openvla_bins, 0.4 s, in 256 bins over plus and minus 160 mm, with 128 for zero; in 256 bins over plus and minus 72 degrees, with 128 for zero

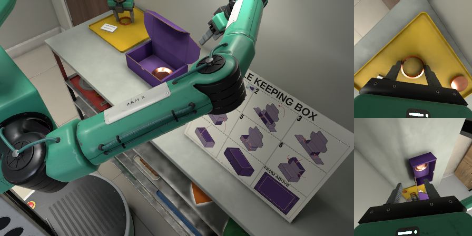R 110 -269 964, -47 33 82, -72 40 -57, 60. L -252 -481 1385, 2 45 89, 99 9 -7, 65. Base. Camera 802, 0 -62 -78

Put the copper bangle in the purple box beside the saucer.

128 128 128 128 128 128 139 130 122 102 128 128 128 138 128 128 128
